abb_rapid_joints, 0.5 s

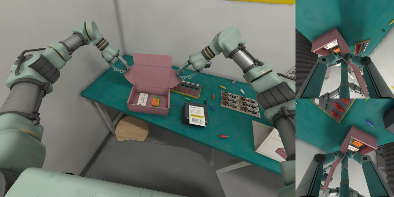R joints 78 27 -61 68 129 -100 -105, 623 -87 992, 3 59 -81, -100 9 3, 7, tips 0 -16 146, 9 6 147, -6 4 147. L joints 86 38 -76 56 -97 102 -10, 629 222 991, 2 -59 -81, 100 5 -2, 7, tips 0 10 147, 11 -6 147, -10 -7 148. Torso joints 345. Base. Head 9 49. Camera 104 12 1376, 64 10 -76, 15 -99 0
T_ROB_R: MoveAbsJ [78.1,26.9,-61.1,67.8,129.0,-100.3,-105.3], vmax, fine, tool0;
T_ROB_R: g_MoveTo 6.7;
T_ROB_R: Set_thumb [0.0,-16.0,146.5];
T_ROB_R: Set_index [9.1,5.5,146.8];
T_ROB_R: Set_middle [-6.4,3.8,147.2];
T_ROB_L: MoveAbsJ [86.0,37.5,-76.4,56.1,-96.7,102.1,-10.5], vmax, fine, tool0;
T_ROB_L: g_MoveTo 6.8;
T_ROB_L: Set_thumb [0.0,9.6,147.5];
T_ROB_L: Set_index [10.7,-6.2,147.4];
T_ROB_L: Set_middle [-10.1,-6.8,147.6];
Set_torso [345.0];
Set_base [0.0,0.0,0.0];
Set_head [8.7,49.4];

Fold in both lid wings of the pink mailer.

T_ROB_R: g_MoveTo 1.8;
T_ROB_R: Set_thumb [0.0,-0.8,139.4];
T_ROB_R: Set_index [-11.4,-6.5,133.8];
T_ROB_R: Set_middle [14.2,-8.2,133.1];
T_ROB_L: g_MoveTo 2.7;
T_ROB_L: Set_thumb [0.0,-8.2,136.8];
T_ROB_L: Set_index [-10.9,6.3,132.0];
T_ROB_L: Set_middle [12.3,6.9,131.3];
Set_base [-0.1,0.0,0.0];
